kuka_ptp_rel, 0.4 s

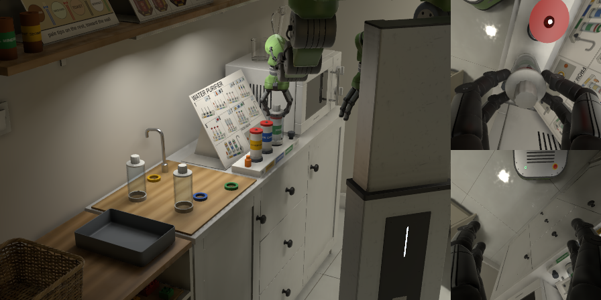R joints -13 -46 82 82 106 164 29, 366 -131 1031, 0 0 -100, 0 100 0, 126, tips 18 -74 147, 18 74 147, -18 74 147, -18 -74 147. L joints -11 47 7 42 140 118 35, 659 82 963, 0 0 -100, 44 90 0, 42, tips 19 29 146, 18 -29 146, -18 -30 146, -18 29 146. Torso joints 817. Base. Camera -1525 891 1749, 89 -25 -38, -27 -96 -1

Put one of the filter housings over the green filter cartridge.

L: PTP_REL {A1 0.02, A2 -1.61, A3 3.86, A4 -2.75, A5 0.63, A6 -1.06, A7 -43.81}
L: GRIP(27.7)
